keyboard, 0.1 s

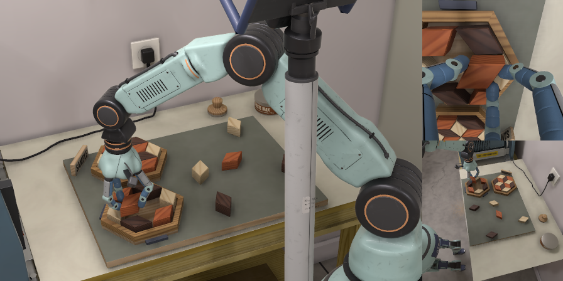R -212 1013 1271, -1 100 0, -99 -1 10, 34, tips 0 -41 147, 14 8 146, -15 9 146. Base. Camera 1111, -1 55 83, 100 1 0

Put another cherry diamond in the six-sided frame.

> f4 x15
